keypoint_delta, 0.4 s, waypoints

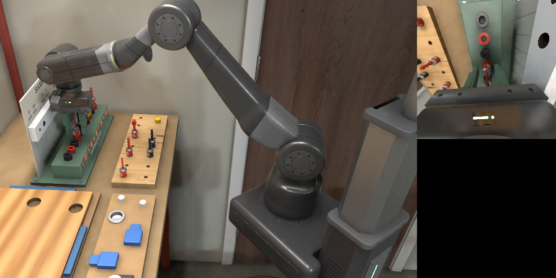R -368 664 996, 0 100 0, -100 0 1, 36. Camera 1615, 3 56 83, 100 -5 0

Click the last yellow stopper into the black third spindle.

R500450501501499500501500500
